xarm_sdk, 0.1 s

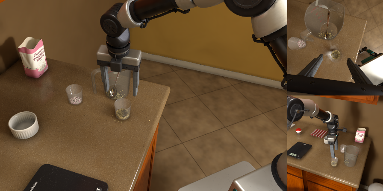R 533 282 128, 10 -8 -99, -60 -80 0, 88. Camera -127 546 728, 66 -35 -66, -43 -90 5
arm.set_servo_cartesian([533.4, 282.3, 127.9, 179.8, -7.0, -36.9])
arm.set_gripper_position(586)

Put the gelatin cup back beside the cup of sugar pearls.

arm.set_servo_cartesian([524.1, 283.9, 103.0, 179.7, -4.1, -36.1])
